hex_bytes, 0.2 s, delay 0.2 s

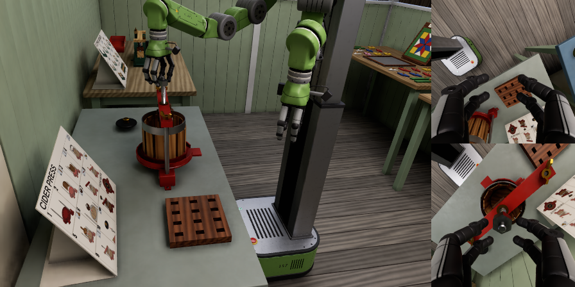R -186 399 1189, 0 100 0, -49 0 -87, 47, tips 18 -33 146, 18 30 146, -18 26 145, -18 -26 145. L 229 410 834, 0 100 0, -36 0 -93, 49, tips 19 33 147, 18 -32 147, -18 -33 147, -18 33 147. Base. Camera 765, 3 48 88, 100 -6 0

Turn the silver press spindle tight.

80F8577FA7EA80E2B6A6A8008008008008008008008008008008008008008008008008008009B1800800800800800800800800800800800800800800800
